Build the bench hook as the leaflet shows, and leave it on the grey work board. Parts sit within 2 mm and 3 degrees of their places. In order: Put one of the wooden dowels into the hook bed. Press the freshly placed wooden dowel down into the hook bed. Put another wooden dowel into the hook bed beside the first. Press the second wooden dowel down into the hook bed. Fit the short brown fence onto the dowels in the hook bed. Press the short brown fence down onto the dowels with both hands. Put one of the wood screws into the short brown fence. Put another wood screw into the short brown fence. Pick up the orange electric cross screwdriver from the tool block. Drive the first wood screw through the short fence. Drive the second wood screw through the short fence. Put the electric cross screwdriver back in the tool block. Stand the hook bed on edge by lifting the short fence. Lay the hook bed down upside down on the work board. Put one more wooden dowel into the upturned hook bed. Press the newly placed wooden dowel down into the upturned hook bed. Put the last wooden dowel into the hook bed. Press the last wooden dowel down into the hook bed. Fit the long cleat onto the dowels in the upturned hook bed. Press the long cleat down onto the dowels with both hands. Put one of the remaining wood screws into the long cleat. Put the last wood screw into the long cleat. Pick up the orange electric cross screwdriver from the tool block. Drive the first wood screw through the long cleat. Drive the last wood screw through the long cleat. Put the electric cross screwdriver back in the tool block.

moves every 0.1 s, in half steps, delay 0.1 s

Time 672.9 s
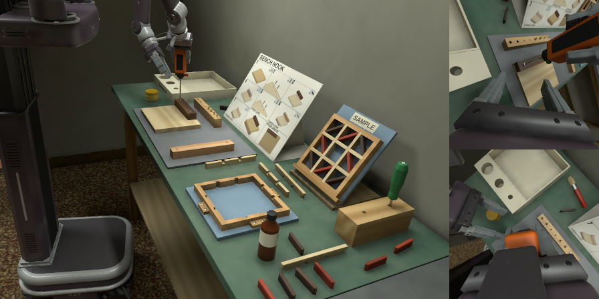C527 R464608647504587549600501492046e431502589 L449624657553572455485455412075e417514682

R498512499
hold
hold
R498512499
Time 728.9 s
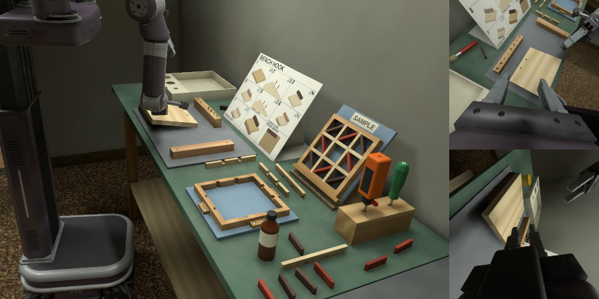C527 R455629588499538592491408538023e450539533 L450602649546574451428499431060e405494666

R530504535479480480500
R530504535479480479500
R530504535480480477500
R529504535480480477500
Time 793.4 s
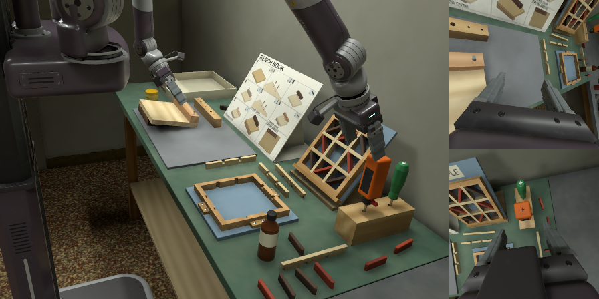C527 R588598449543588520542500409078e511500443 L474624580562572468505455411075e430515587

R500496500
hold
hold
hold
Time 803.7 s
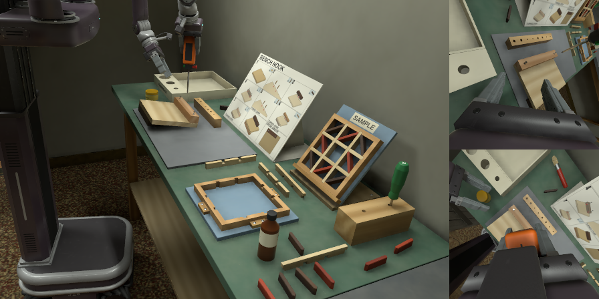C527 R474594628503594533599501490046e435486582 L448625660552572454484455412075e408515677

hold
hold
R496502512503500504500
R494508535504502506500
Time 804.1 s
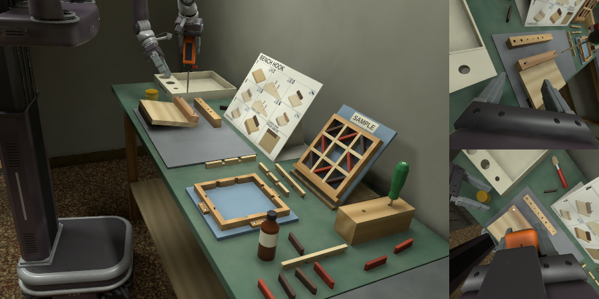C527 R474594629503594533599501489046e435486582 L448625660552572454484455412075e408515677

R492514561508502511500
R491520581511502514500
R491524582511504514500
R490526571512504512500
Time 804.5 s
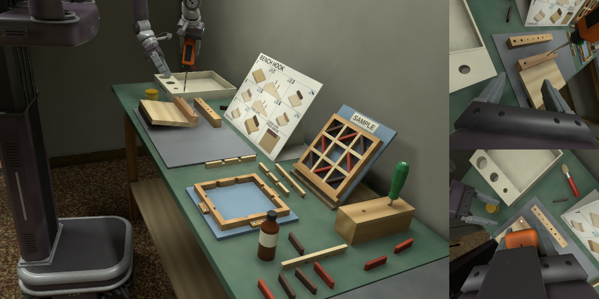C527 R472599644494592538599511488046e437494588 L448625660552572454484455412075e408515677

R490524547509502509500
R494522521504502504500
R496514504
R495508497
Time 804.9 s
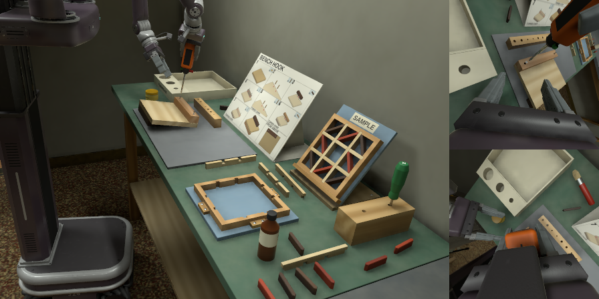C527 R471605653490590542598517487046e439504593 L448625660552572454484455412075e408515677

hold
hold
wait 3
R498496495
hold
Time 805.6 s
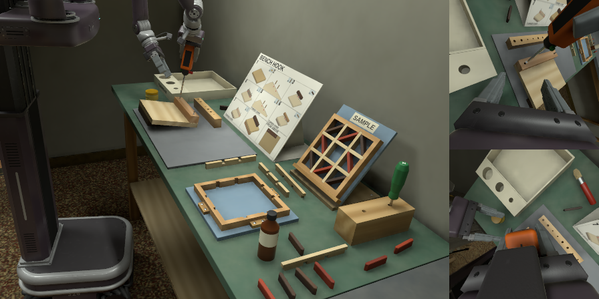C527 R471606653490590543598517487046e439505594 L448625660552572454484455412075e408515677

hold
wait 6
R499498497
R496500498
R496500498502500501500
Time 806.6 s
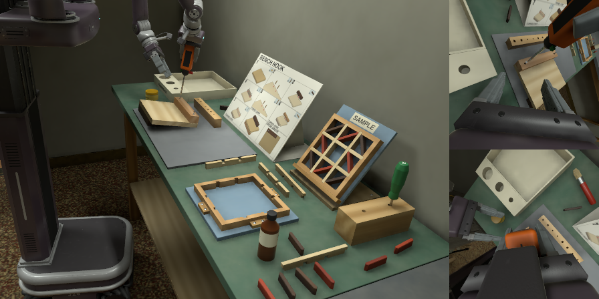C527 R471606653490590543598517487046e439505594 L448625660552572454484455412075e408515677

hold
hold
hold
hold
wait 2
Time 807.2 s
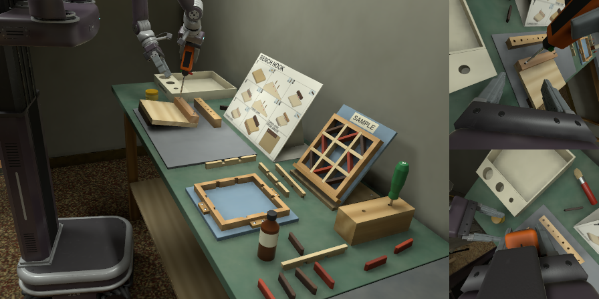C527 R470606653489590543598518487046e439506594 L448625660552572454484455412075e408515677

R497498496
R497500496
R497502496
R497504496
R497508496
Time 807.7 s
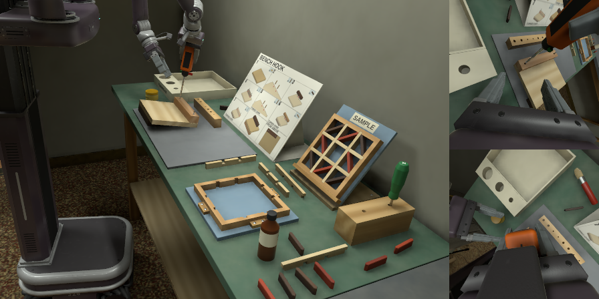C527 R470607653490590543598518487046e439506594 L448625660552572454484455412075e408515677

R496512496
R494514495
R494516495
hold
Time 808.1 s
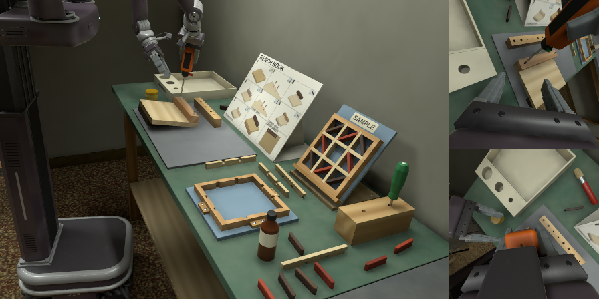C527 R470608653490589544598518487046e439507594 L448625660552572454484455412075e408515677

hold
hold
R493512496
hold
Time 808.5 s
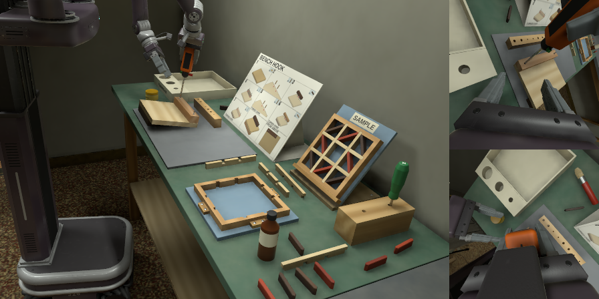C527 R470608653489589543598518487046e440507594 L448625660552572454484455412075e408515677

hold
R496512496
R496514496
hold
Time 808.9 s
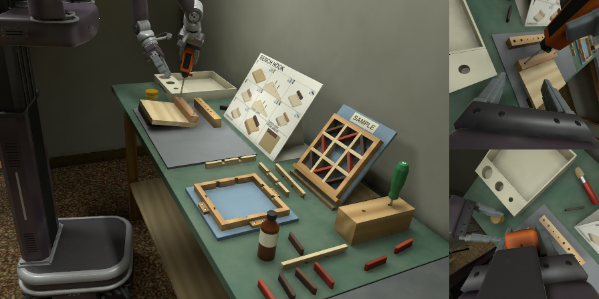C527 R470608653489589543598518487046e440508594 L448625660552572454484455412075e408515677

hold
R494514495
hold
hold
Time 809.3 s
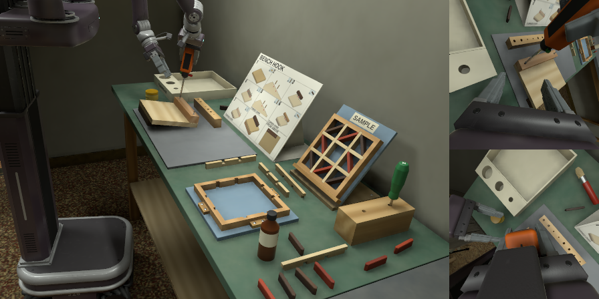C527 R470608653489589543598518487046e440508594 L448625660552572454484455412075e408515677

hold
hold
hold
R495514497
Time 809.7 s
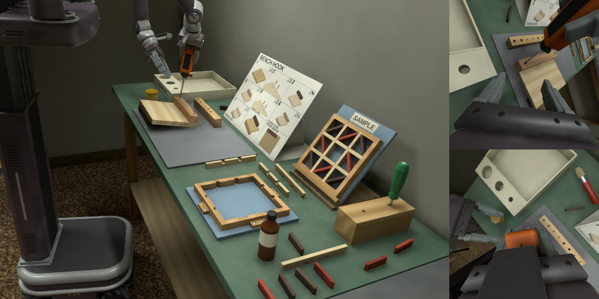C527 R470609653489589543598518488046e440508594 L448625660552572454484455412075e408515677

hold
hold
R494514495
hold
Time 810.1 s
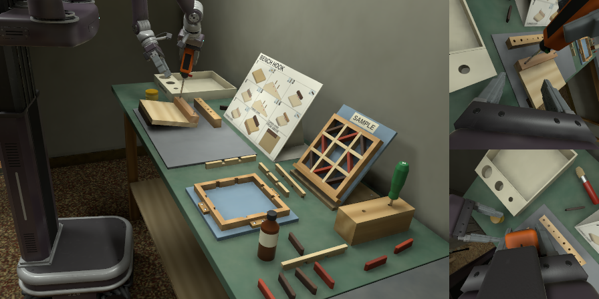C527 R470609653489589543598518487046e440508594 L448624660552572454484455412075e408515677

hold
hold
R496514496
hold
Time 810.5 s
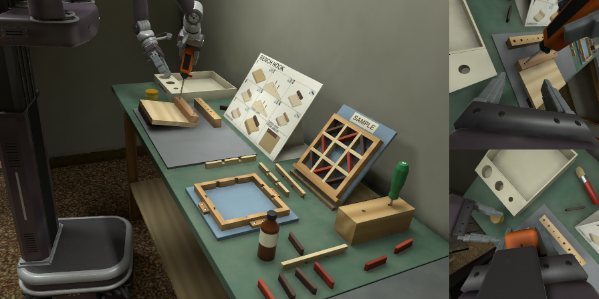C527 R470609653489589543598518488046e440508594 L448625660552572454484455412075e408515677

R494514495
hold
R495516497
hold
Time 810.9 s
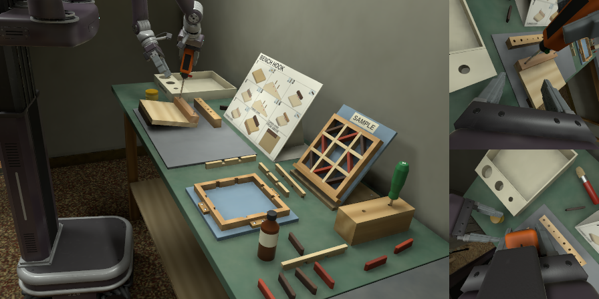C527 R470609653489589544598518488046e440508594 L448624660552572454484455412075e408515677

R494516495
hold
hold
hold
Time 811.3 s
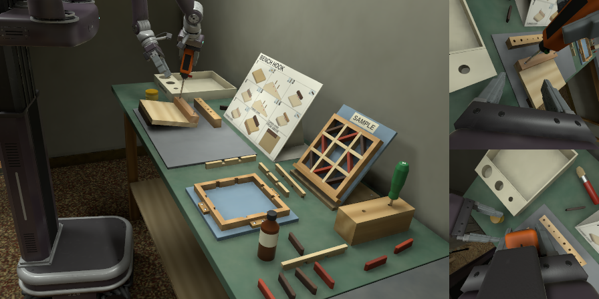C527 R470609653489589544598518488046e440509594 L448624660552572454484455412075e408515677

R493516496
hold
R494516495
hold
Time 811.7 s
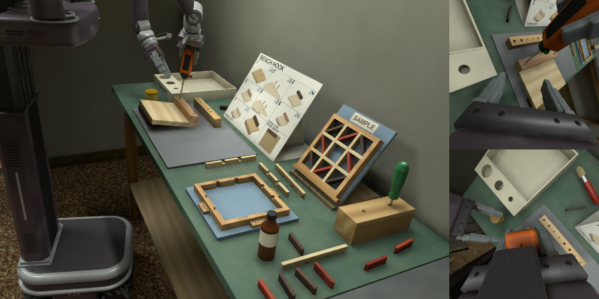C527 R470610653489589543598518488046e440509594 L448624660552572454484455412075e408515677

R496518496
hold
hold
R493518496
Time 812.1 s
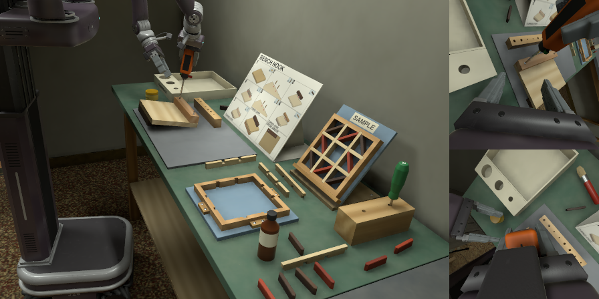C527 R470610653489589543598518488046e440509594 L448624660552572454484455412075e408515677

hold
R494518495
R494518495
hold
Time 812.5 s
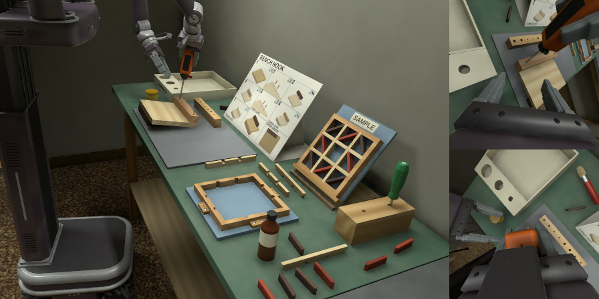C527 R470610653489589543598518488046e440509594 L448624660552572454484455412075e408515677

hold
R494518495
hold
R494518495
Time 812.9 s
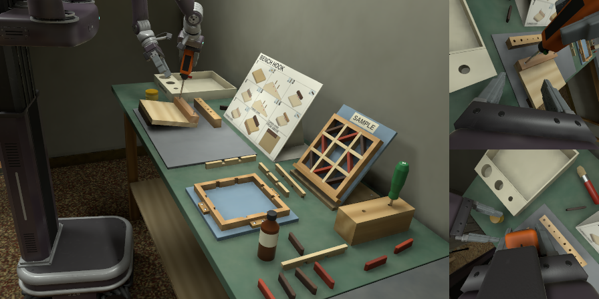C527 R470610652489589543598518488046e440509594 L448624660552572454484455412075e408515677

hold
hold
hold
hold
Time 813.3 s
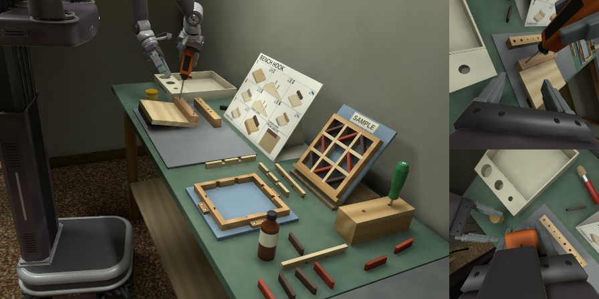C527 R470610652489589543598518488046e440509594 L448624660552572454484455412075e408515677

hold
hold
hold
R493518496
